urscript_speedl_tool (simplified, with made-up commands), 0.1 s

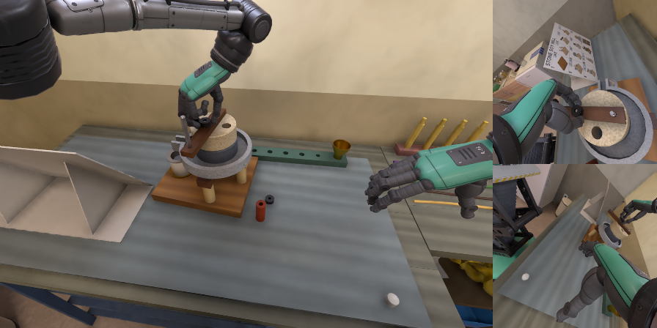R 290 322 221, 0 100 0, -99 0 13, 96, tips 15 -27 114, 21 120 115, 4 120 116, -13 121 113, -28 117 92. L -101 275 443, 0 100 0, 98 0 21, 22, tips 15 -25 124, 24 -60 126, 6 -64 125, -10 -40 66, -21 -39 59. Base. Head 8 38. Camera 538, -1 68 73, 100 1 0

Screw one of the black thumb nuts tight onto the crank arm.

right: speedl(in_tool([0.000, 0.000, 0.000, 0.00, 0.00, 0.00]), a=5)
right: rq_move(0)
right: set_thumb([0.000, 0.000, 0.000])
right: set_index([0.000, 0.000, 0.000])
right: set_middle([0.000, 0.000, 0.000])
right: set_ring([0.000, 0.000, 0.000])
right: set_little([0.000, 0.000, 0.000])
left: speedl(in_tool([0.000, 0.000, 0.000, 0.00, 0.00, 0.00]), a=5)
left: rq_move(243)
left: set_thumb([0.001, -0.042, -0.010])
left: set_index([0.001, 0.019, -0.008])
left: set_middle([0.000, 0.016, -0.012])
left: set_ring([0.000, 0.000, -0.020])
left: set_little([0.000, 0.000, -0.020])
set_base([0.000, 0.000, 0.00])
set_head([0.00, 0.00])
